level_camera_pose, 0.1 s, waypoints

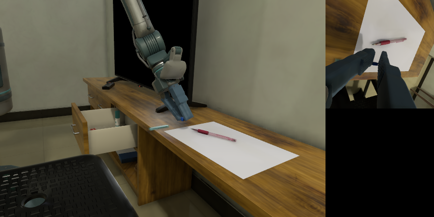R 78 193 637, 47 82 -33, 47 -55 -69, 12. Camera 704, 1 26 97, 100 -3 0
R520548409547582467547445431012

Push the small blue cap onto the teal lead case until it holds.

R517549412539585465550449431010
